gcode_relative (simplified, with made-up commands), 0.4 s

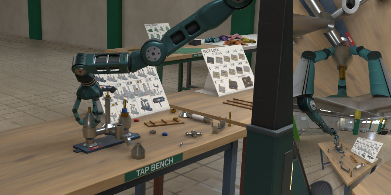R 519 289 972, 1 0 -100, -50 87 0, 44, tips 0 -30 152, 26 15 152, -27 15 152. Base. Camera -799 1283 1465, 69 -68 -24, -70 -71 1

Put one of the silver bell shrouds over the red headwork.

G91 G1 X0.2 Y0.2 Z-2.0 A0.0 B0.0 C0.0 S49.3
M100 (thumb) 0.0 -17.6 6.0
M100 (index) 20.6 9.6 7.4
M100 (middle) -22.8 8.7 8.3
